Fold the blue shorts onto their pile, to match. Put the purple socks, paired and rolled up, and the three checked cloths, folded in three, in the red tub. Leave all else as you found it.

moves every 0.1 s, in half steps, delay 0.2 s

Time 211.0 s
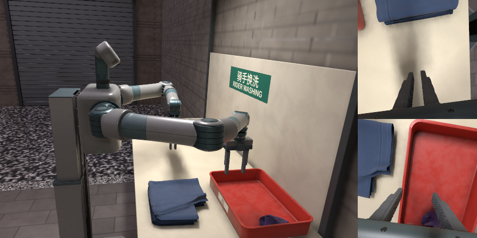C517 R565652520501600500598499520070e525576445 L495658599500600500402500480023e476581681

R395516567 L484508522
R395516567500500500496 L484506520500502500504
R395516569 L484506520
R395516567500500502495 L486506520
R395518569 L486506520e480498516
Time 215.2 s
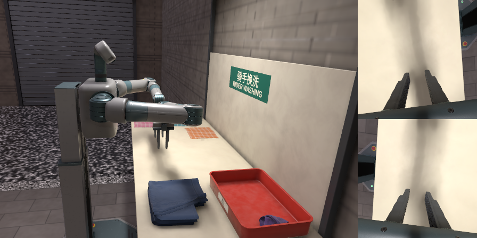C517 R477664621498600501598502519039e515586545 L468664667502600499402502482039e440584748

B491567500
B491569500
B490571500
B490572500
B490573500
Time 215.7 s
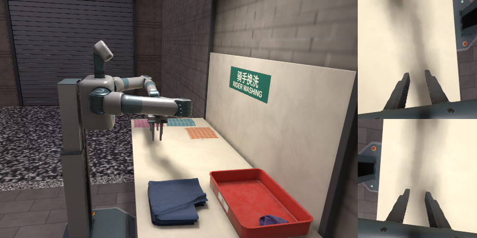C517 R464664659498600501598502519039e503586579 L455664705502600499402502482039e428584782

B490574501
B490575501
B490575500
B490576500
B490575500
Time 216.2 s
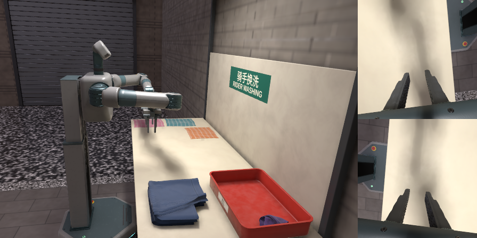C517 R451664696498600501598502519039e490586617 L442664743502600499402502481039e415584820

B490575500
B490574500
B490573500
B490571501
B490569501
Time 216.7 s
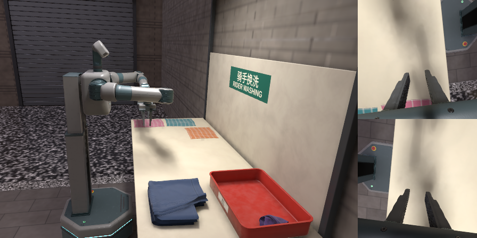C517 R438664734498600501598502519039e477586654 L429664781502600499402502481039e402584857

B491568500
B491566500
B491563500
B492560500
B493558500
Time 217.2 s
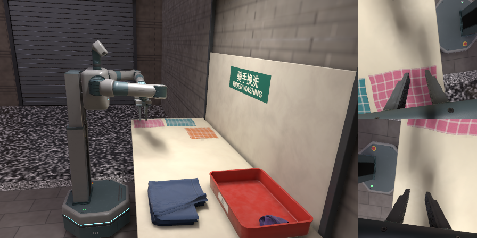C517 R426664768498600501598502519039e465586688 L417664814502600498402502481039e390584891

B493555500
B493552500
B493548500
B494544500
B494540500
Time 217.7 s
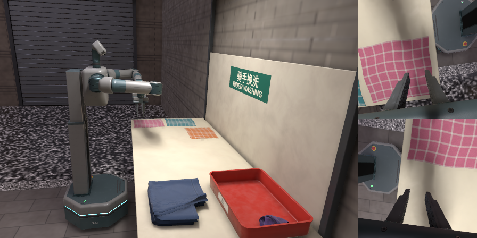C517 R418664792498600501598502519039e456586716 L408664839502600499402502481039e380584918

B495537500
B495533500
B496528500
B497523500
B498519500
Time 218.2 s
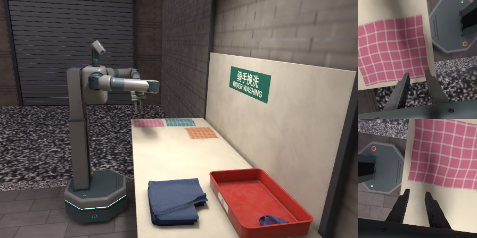C517 R411664811498600501598502519039e449586733 L402664858502600498402502481039e374584936

B498515500
B498511500
hold
hold
hold
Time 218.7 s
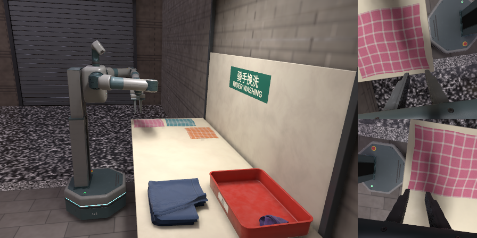C517 R409664817498600501598502519039e447586740 L400664863502600498402502481039e372584943

hold
hold
hold
hold
hold
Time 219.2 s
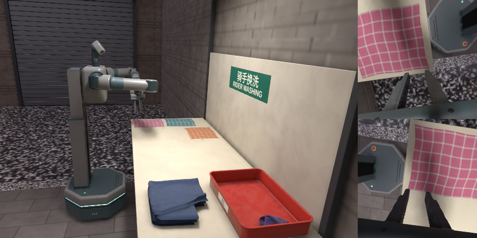C517 R409664816498600501598502519039e447586740 L400664863502600499402502481039e372584943

hold
R498504494500496496500 L498506496502498504500
R496512492504496496500 L496514498498496504500
R494522490508496496500 L494526498494496504500
R496530486510498496500 L492534498492496502500
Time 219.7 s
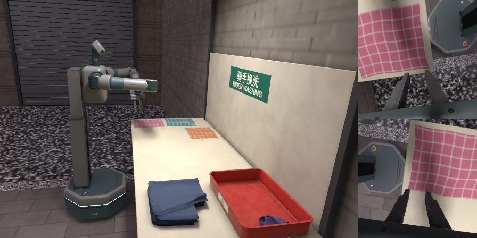C517 R408665816498600502598501520039e447587740 L400665863502600498402501481039e371585943

R494534486512500498500 L490534496490498500500
R494532486512500500500 L490532496490498500500
R494526488510500500500 L492524496490498500500
R496518492508500500500 L494518496
L496510498
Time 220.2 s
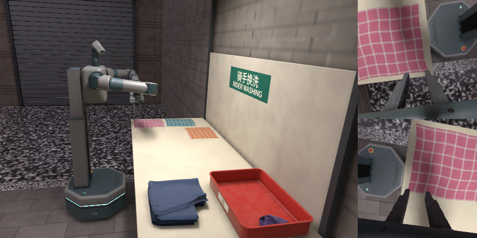C517 R408671814500600509598498521039e447593734 L398672863500600491402499479039e367589946

R498504496 L498504498498500500500
hold
hold
hold
hold
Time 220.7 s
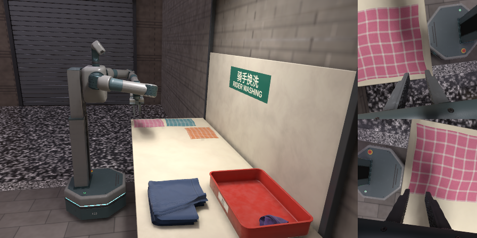C517 R407673813500599511598498521039e447594732 L398673863500599490402498479039e365590946

hold
hold
R500500496
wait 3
R498508498 L498508498
R496520498 L496520496
R496536498502500502500 L496536496500500498500
R496550498 L496550496
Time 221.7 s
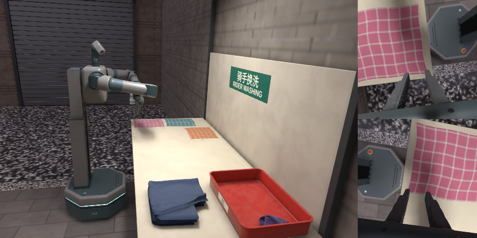C517 R407674813500599511598498521039e446595732 L398674863500599490402498479039e365591946

R496558498 L496558496498502498500
R494562500502500502500 L494562494498502498500e498534496
R494562500 L494562494e500534494
R494562500 L496560496e502532494
R494556500 L496556496500500498500e500530496
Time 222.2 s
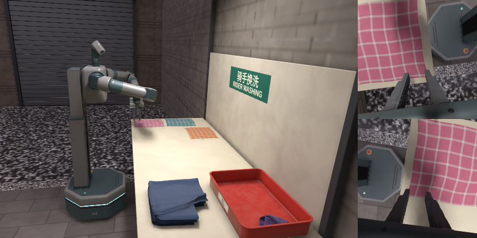C517 R407686813498599512598500521039e445604731 L397686862501599489402499480039e365598945

R494550498502500502500 L496550496e500530494
R496538500 L496538496e500522496
R496528498 L496528496500500498500e502514496
R496516498 Le502506498
hold
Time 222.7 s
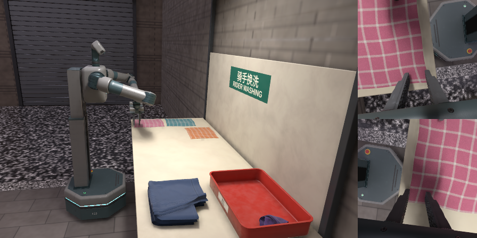C517 R406695814497599512598500521039e443611730 L397695862502599489402500480039e365603944

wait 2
L498500498
R500500498
R500504498 L500502498
R498506500 L500504498
R498506500 L500506498
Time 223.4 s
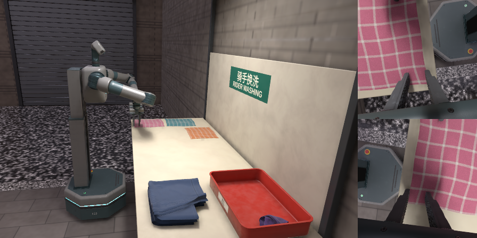C517 R406696814497599512598500521039e443611730 L397696862502599488402500480039e365603944

R498506500 L498506498
R498506498 L498504498
R498506498500502500497 L498504496
R498506498500502500494 L500504496500500500494
R500504498 L502506498
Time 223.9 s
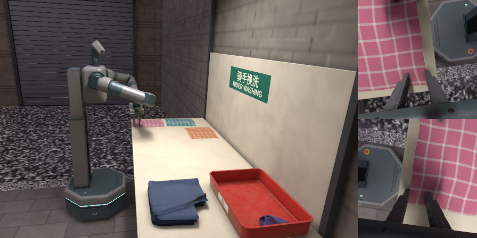C517 R406697814497599512598500521038e443612730 L397697862503599488402500480039e365604944

R502504498500500500495 L504504500500500500490
R504504500 L504504500
R506504500500500500495 L506504500500500500496
R506504500 L506502500
R506504500500500500496 L506502500500500500495
